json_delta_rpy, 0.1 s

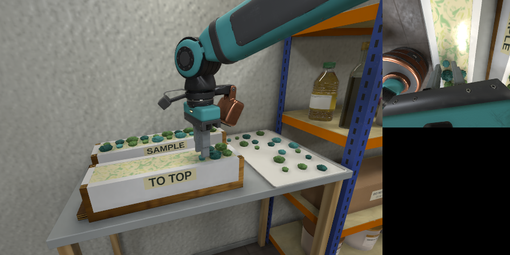R 607 391 120, 0 0 -100, 98 17 0, 25. Camera 184 507 334, 92 -20 -33, -23 -97 -5

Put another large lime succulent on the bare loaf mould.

{"arm": {"position": {"x": 2.6, "y": -10.0, "z": 4.3}, "rotation": {"roll": 0.0, "pitch": 0.0, "yaw": 1.0}, "grip": 0.44}}
